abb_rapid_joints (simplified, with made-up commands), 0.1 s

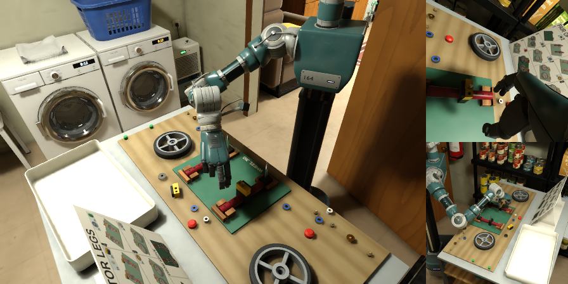R joints 48 42 -34 104 62 -81 2, 571 -144 119, 0 0 -100, 80 61 0, 63, tips 15 6 124, 23 84 125, 6 86 125, -10 40 66, -22 39 59. Torso joints 684. Base. Camera 1060 118 703, -67 -39 -64, -47 88 -5
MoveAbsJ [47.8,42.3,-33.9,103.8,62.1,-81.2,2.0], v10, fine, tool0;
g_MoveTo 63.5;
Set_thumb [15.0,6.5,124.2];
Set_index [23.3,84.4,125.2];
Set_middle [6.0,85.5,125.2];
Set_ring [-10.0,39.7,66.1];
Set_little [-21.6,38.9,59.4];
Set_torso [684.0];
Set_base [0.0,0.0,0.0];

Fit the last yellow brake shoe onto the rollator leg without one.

MoveAbsJ [46.5,43.7,-33.4,106.1,51.3,-82.9,18.6], v200, fine, tool0;
g_MoveTo 45.8;
Set_thumb [15.0,15.9,124.3];
Set_index [23.4,78.5,125.2];
Set_middle [6.0,79.7,125.2];
Set_ring [-10.0,39.7,65.8];
Set_little [-20.9,39.5,58.6];
